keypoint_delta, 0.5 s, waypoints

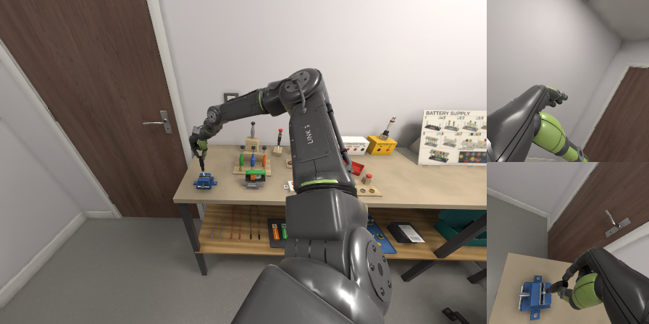R -184 382 589, -1 100 1, -88 -1 48, 3, tips 16 34 124, 18 59 125, 6 45 70, -9 42 62, -22 40 57. L -476 59 -70, -25 16 95, 90 40 17, 96, tips 15 12 123, 21 -106 124, 4 -106 125, -13 -107 122, -28 -104 102. Base. Head -53 35. Camera 1394, 0 57 82, 100 0 0

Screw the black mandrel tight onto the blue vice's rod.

R499499501506500495497500500t492497500i505504500m500500499l500500500 L500500499499500501500500501 B500500500 E501500
